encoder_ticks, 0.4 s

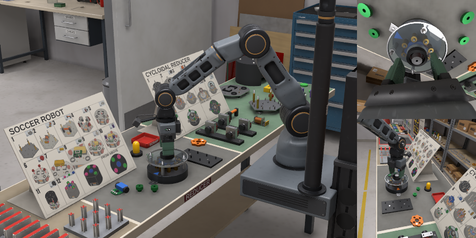R joints -35 25 103 0 52 -7, 430 260 105, -1 0 -100, 66 -75 -1, 60. Torso joints 490. Base. Camera -544 1677 899, 51 -78 -37, -84 -54 -2
1650,2333,3219,2053,2643,1973,60,490,0,0,2048

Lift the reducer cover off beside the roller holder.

1651,2337,3218,2051,2640,1974,60,490,0,0,2048
